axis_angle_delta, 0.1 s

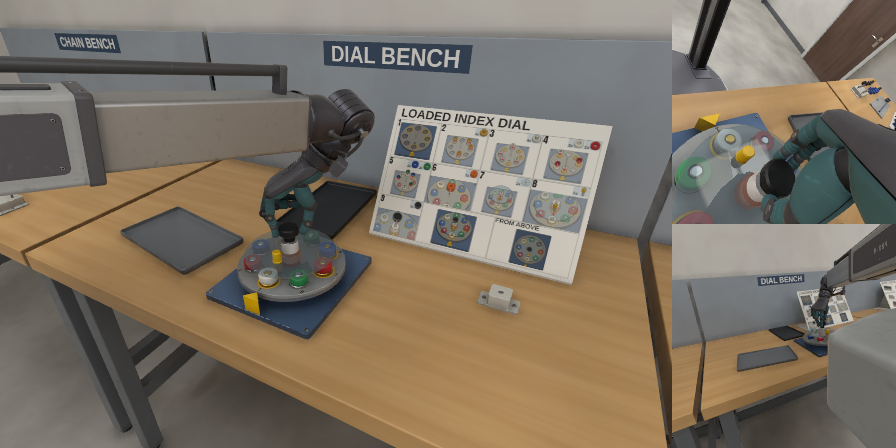R 651 -178 117, 0 0 -100, -48 88 0, 33, tips 15 24 122, 24 72 123, 6 71 124, -9 31 78, -18 32 70. Base. Camera 138 -590 494, 74 45 -50, 50 -86 -3

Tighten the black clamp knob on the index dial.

position: 0.0 -0.1 0.0; gripper: 1.6; thumb: 0.2 1.8 -0.6; index: -0.2 -1.2 -0.2; middle: 0.0 -1.1 -0.4; ring: 0.0 -0.1 -0.4; little: 0.1 -0.1 -0.3
base: 0.0 0.0 0.0
